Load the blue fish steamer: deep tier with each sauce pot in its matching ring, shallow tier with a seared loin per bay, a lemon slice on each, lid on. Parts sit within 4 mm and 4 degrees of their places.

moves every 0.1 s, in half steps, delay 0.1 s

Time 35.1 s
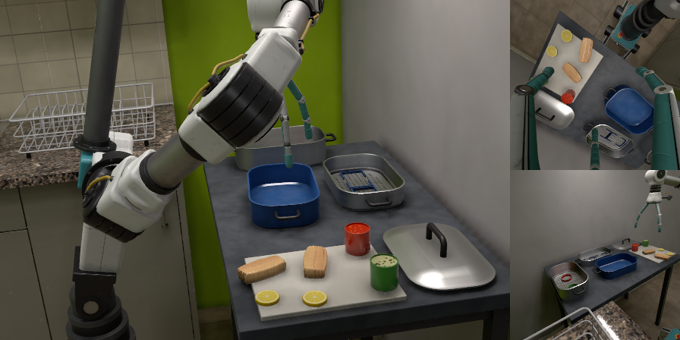C521 R506606560500600500478500597175t500404700i583548700m417548700e492558476

R497498501
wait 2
R498500504e500500496
Re498494495
Re496490494
Re497488492
R497500501e495486491
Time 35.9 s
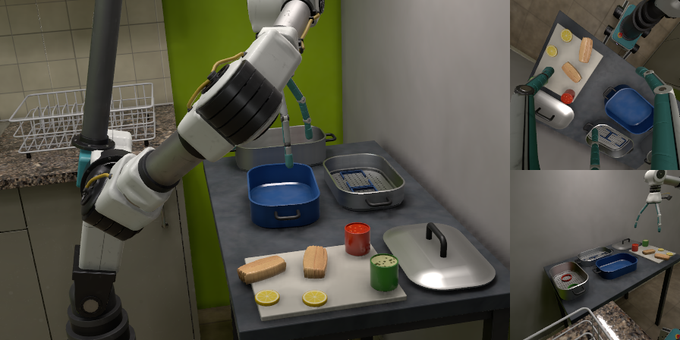C521 R506606561500600500478500597175t500404700i583548700m417548700e492557476

Re495482491
Re494478490
Re494476490
Re494474490
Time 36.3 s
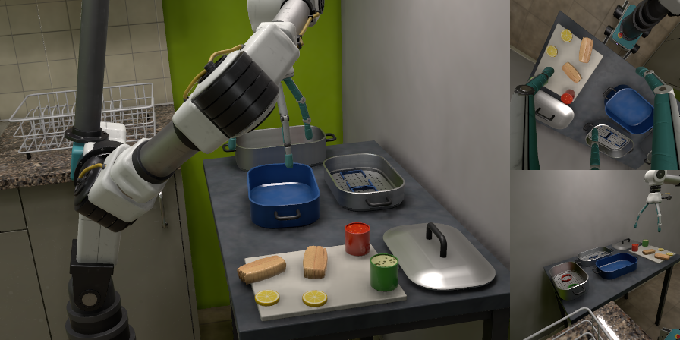C521 R506606561500600500477500597175t500404700i583548700m417548700e491553476

Re494472490
R497500501e494468490
Re494466490
Re494464490
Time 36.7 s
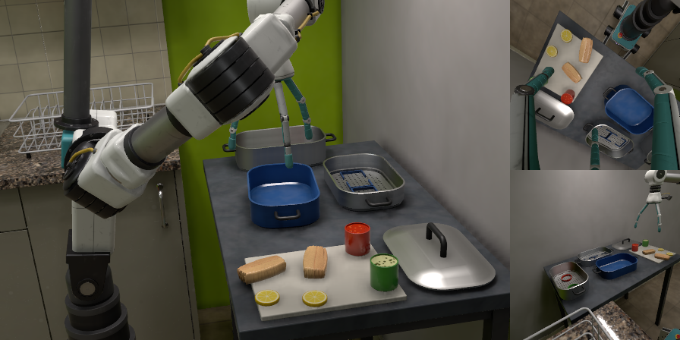C521 R506606561500600500477500597175t500404700i583548700m417548700e490548475

Re493464492
Re495466493
Re496468494
Re496466494
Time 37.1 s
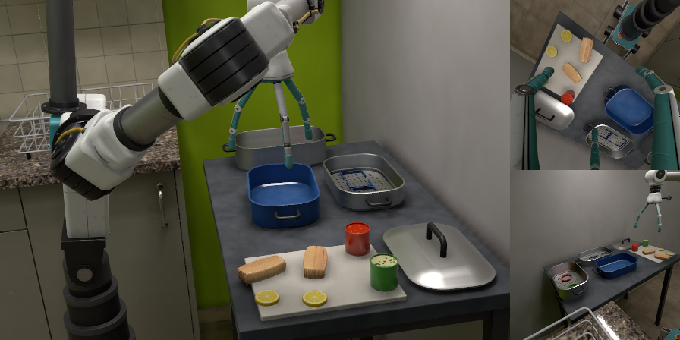C521 R506606560500600500478500597175t500404700i583548700m417548700e488541474

Re498466495
Re498464495
Re498464495
Re500466496
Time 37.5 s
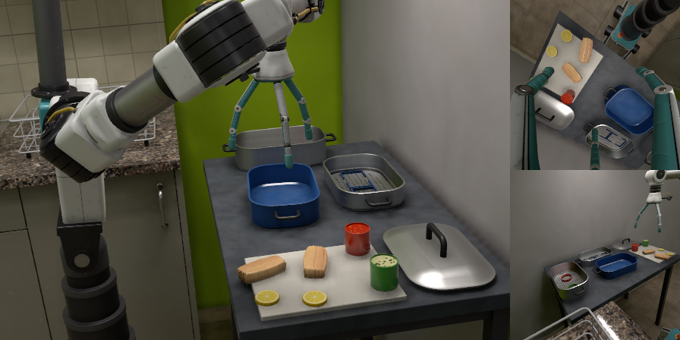C521 R506606560500600500478500597175t500404700i583548700m417548700e488535474

Re500466496
Re502468496
Re502468496
R496496503e502468496
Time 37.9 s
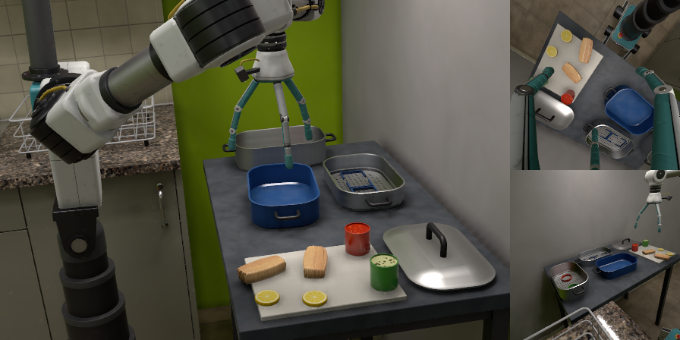C521 R506606560500600500478500597175t500404700i583548700m417548700e488527474

Re504470497
Re504468497
Re504472497
R497496501e504476497
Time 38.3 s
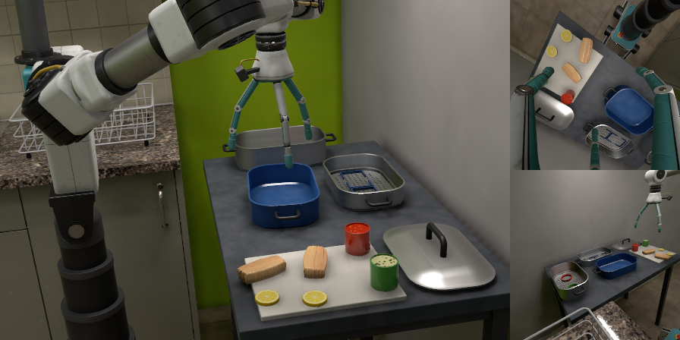C521 R506606561500600500477500597175t500404700i583548700m417548700e489522475

Re503484495
Re502488496
hold
Re500494496
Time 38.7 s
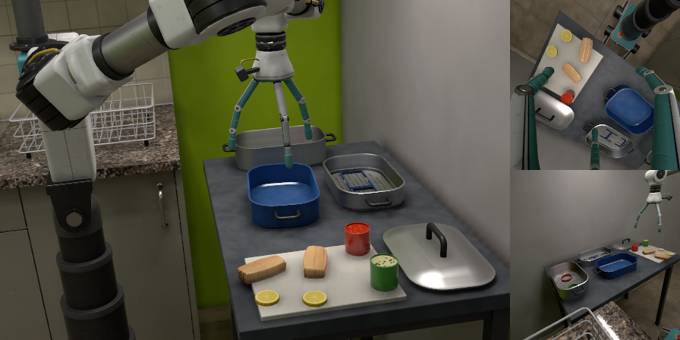C521 R506606560500600500478500597175t500404700i583548700m417548700e489518475

hold
hold
hold
hold
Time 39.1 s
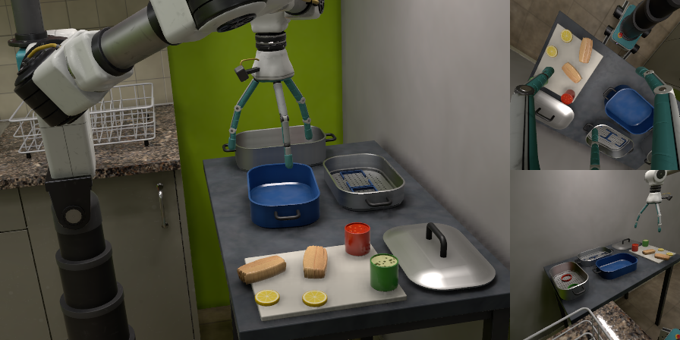C521 R506606560500600500478500597175t500404700i583548700m417548700e490517475

B501502502
B503509513
B506522530
B509535547
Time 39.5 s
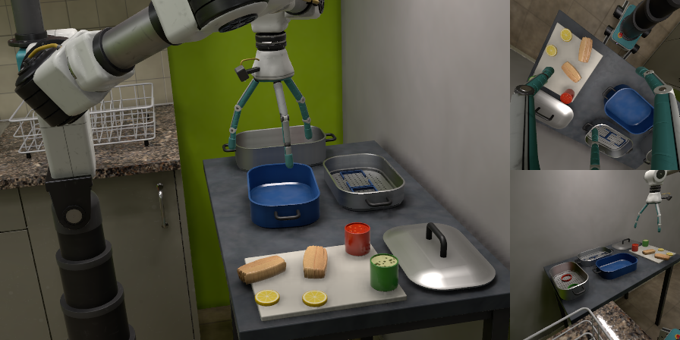C521 R506606562500600501476499597175t500404700i583548700m417548700e491517478

B511543558
B511546562
B511542559
B509533548
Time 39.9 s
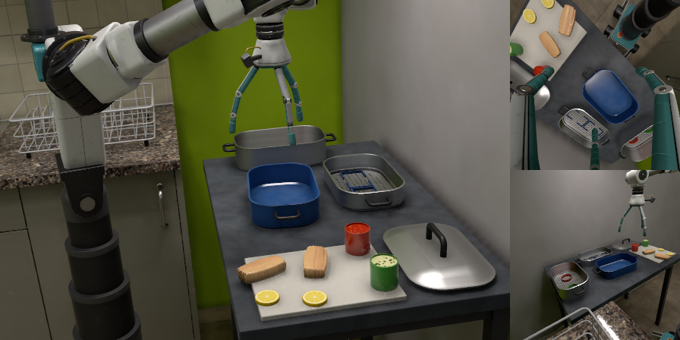C521 R505606598500600500461500592175t500404700i583548700m417548700e504516513

B506519531
hold
hold
hold
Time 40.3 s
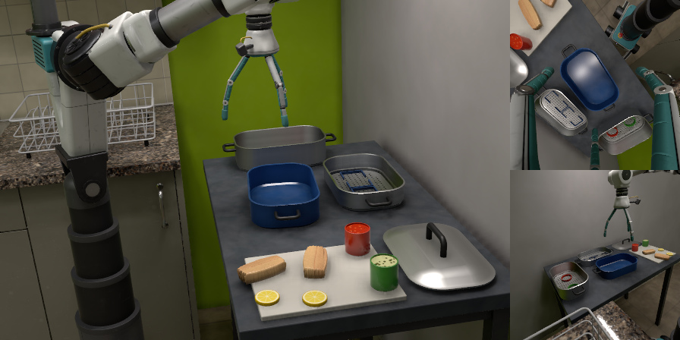C521 R501606620500600499452501588175t500404700i583548700m417548700e508518530

hold
R496498507
hold
hold
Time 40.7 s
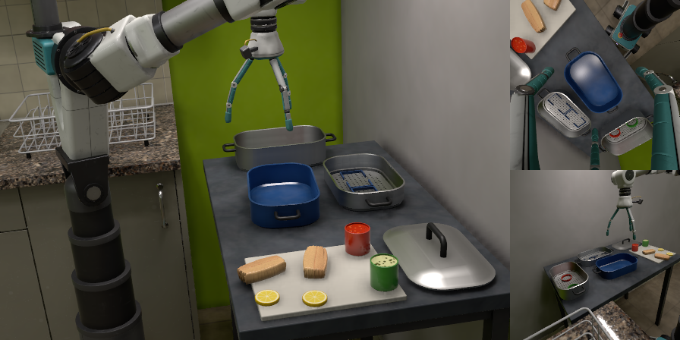C521 R503606616499600501453499588175t500404700i583548700m417548700e509517529

hold
hold
hold
B500500500
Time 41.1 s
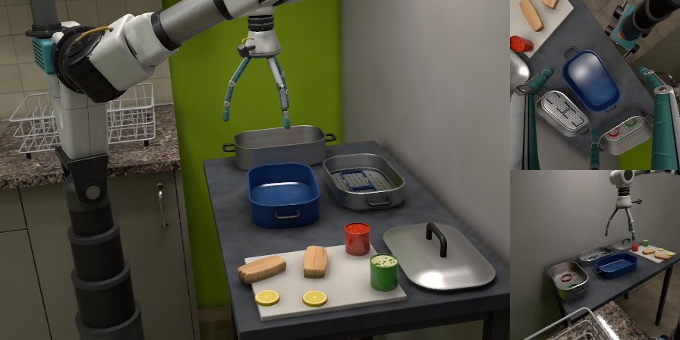C521 R502606618500600500453500588175t500404700i583548700m417548700e508517531

R497498500t500497499i503502499m497502499
Rt500489494i510506494m490506494
Rt500480489i517510488m483510488
Rt500477486i520511485m480511485
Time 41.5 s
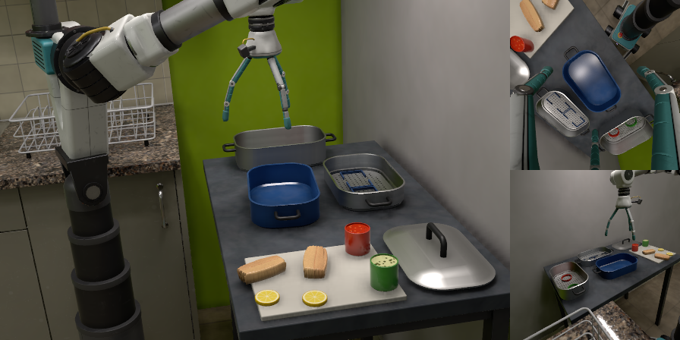C521 R502606618500600500453500588175t500399698i587550698m413550698e508517531

Rt500484489i515509488m485509488
hold
hold
Rt500498499
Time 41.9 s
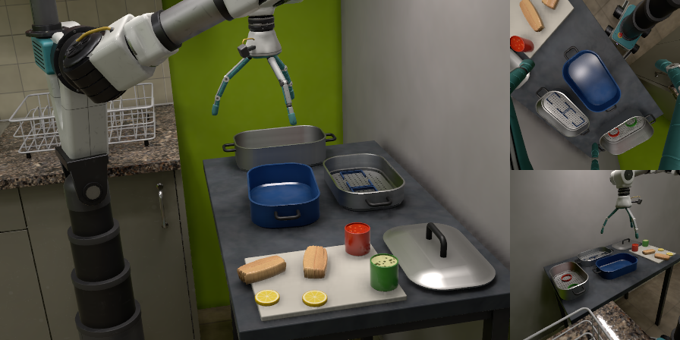C521 R502606618500600500453500588175t500377683i607562683m393562683e508517531

hold
R498500506
R498502511500498500500t500501501i499499501m501499501
R500512534500492500500t500508504i493496504m507496504
R501522559500486500500t500513507i489493508m511493508
R505534589500478500500t500511506i490494507m510494507
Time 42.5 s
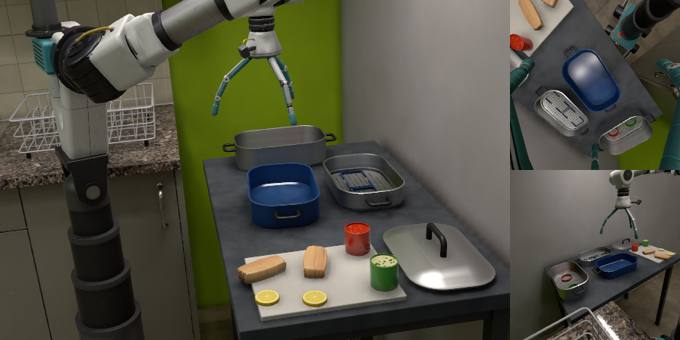C521 R502607620500600500452500587175t500379685i606561683m394561683e509517533

R508544613500474500500t500509506i492495507m508495507
R509550627501470498500t500511508i490494508m510494508
R508554631501468498500t500512508i489494508m511494508
R508552631501468498500t500513505i489494506m512494506
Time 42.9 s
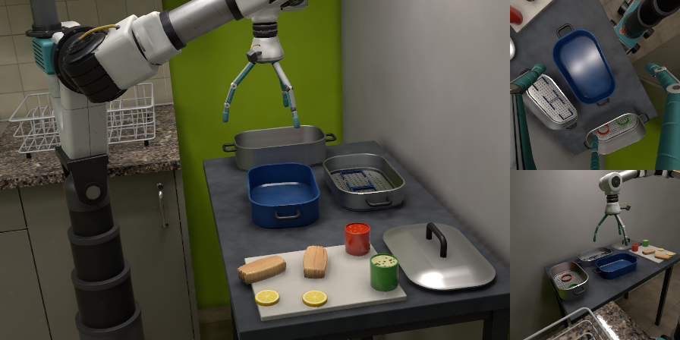C521 R504614636499600500440500580175t500394694i593554693m407554693e512521551

R508552631501468498500t500512502i489494503m511494503
R510552633501470498500t500504501
R510554633501468498500t500502501i498499501m502499501e485554622
R510554633503468500500t500508502i492495503m508495503e478558621
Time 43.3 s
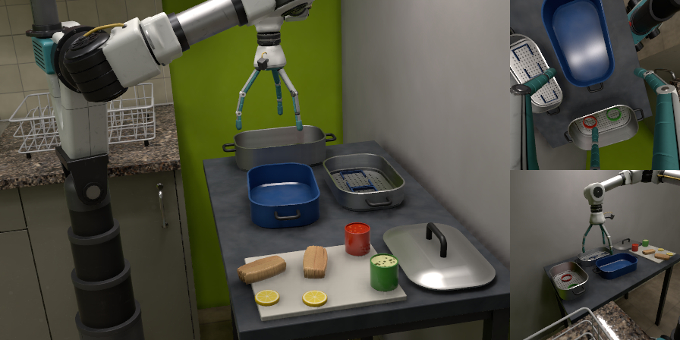C521 R506623658499600499426500568169t500409699i579545699m422546699e512528573

R508552631503468500500t500503500i499499500m501499500
R508552631501470498500t500503501i492495502m508495502
R509552630503470497500t500497499i503502498m497502498
R509552618503472497500m497502499
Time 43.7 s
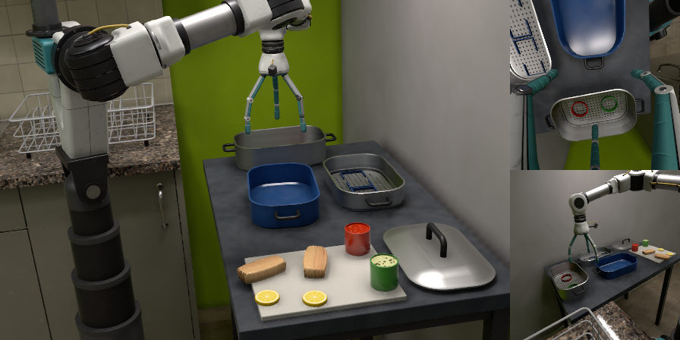C521 R508632680499600499415499553160t500412700i575543701m426543701e508538594

R506548603503476497500
R504542575503482497500
R502534547501488498500
R501524520
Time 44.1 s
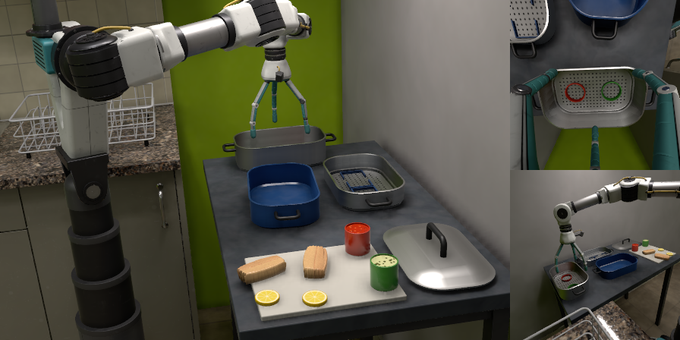C521 R509640698499600499408500540166t500411700i577544699m423545700e498550612

R500514506501498498500
hold
hold
hold
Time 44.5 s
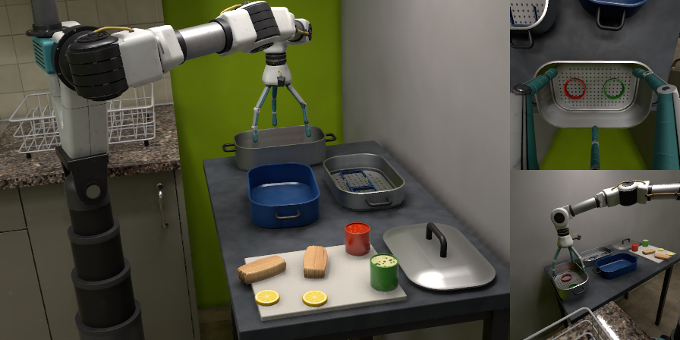C521 R510644701500600500407500538166t500411700i577545699m423545700e496553614

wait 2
R496498502
R494496500
hold
R494496500
hold
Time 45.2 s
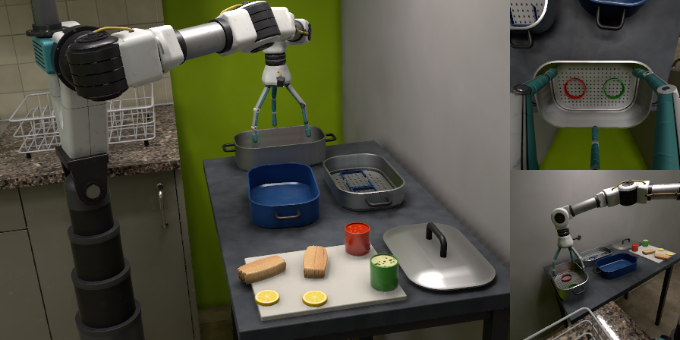C521 R510644701500600500407500538166t500411700i577545699m423545700e497553614

hold
R498500499
R498506496
R500522494
R498536496
R498548499
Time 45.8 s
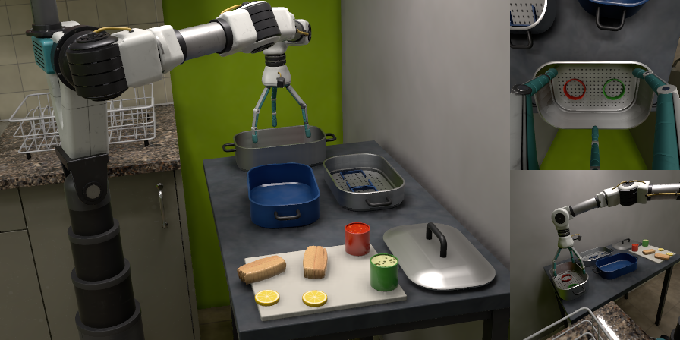C521 R510645700500600500407500538166t500411700i577545699m423545700e497553614

R497550500
R497538500
R497524500t500497500i503502500m497501500
R498510499t500491499i508504500m492504499
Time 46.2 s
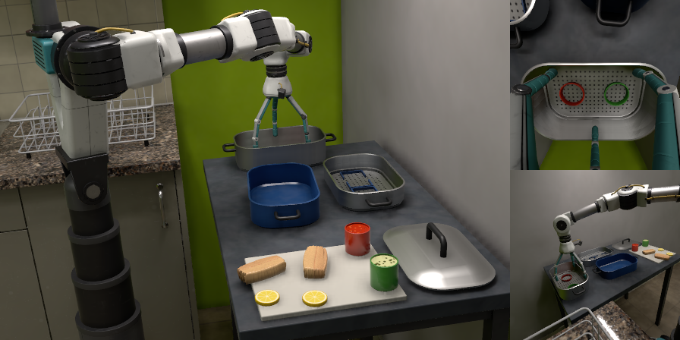C521 R510653700500600500407500538166t500411700i577545699m423545700e496558615

R497506500t500487496i512507496m488507496
R497502500t500485492i513508492m487508492
Rt500484489i516509487m485509488
Rt500482488i518509486m481511486
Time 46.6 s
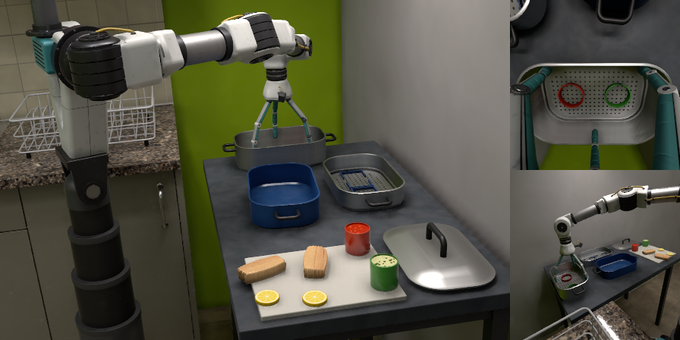C521 R510655700500600500407500538175t500400696i586551697m416548698e496559615

Rt500482489i519508488m477514485
Rt500482490i519507488m472517483
Rt500482490i521507488m468520481
Rt500481490i522508488m464522479
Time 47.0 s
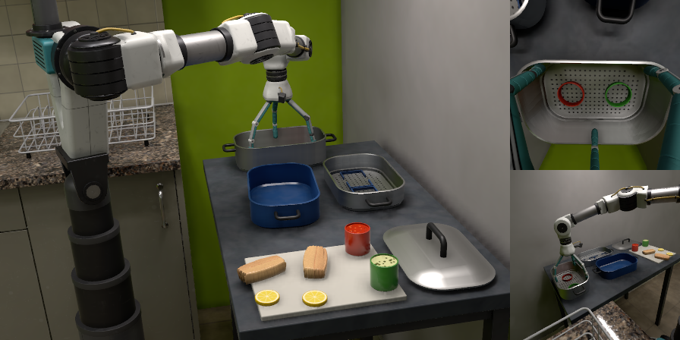C521 R510655700500600500407500538175t500392689i590555690m420545695e496559615

Rt500480490i524508488m460525477
Rt500479490i526509487m457527474
Rt500477489i528510486m453529471
Rt500476488i530510484m450531467
Rt500474487i532510483m449532466
Rt500473486i533511481
Rt500473485i535512479
Ri537512478
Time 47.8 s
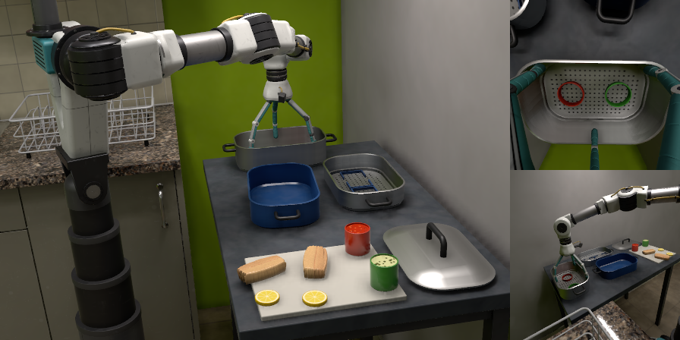C521 R510655700500600500407500538175t500392691i590555691m420545695e496559615

Ri538513476
Ri539513475m449532465
Ri540514474
Ri541515473
Ri542515472
Ri542515471
Ri543516470
Rm447530465
Ri543516470
Rm447529465
R497494500
R497492500m446529465
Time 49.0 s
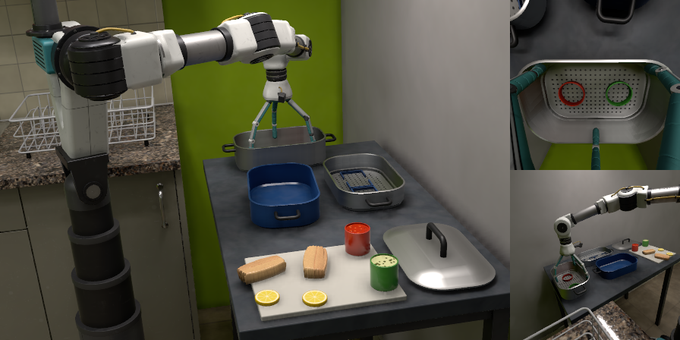C521 R510655700500600500407500538175t500393691i593554691m422548695e496559615

R497482500m446528465
R496468499i543515470
R497448495500498500500
R498430487500492500500
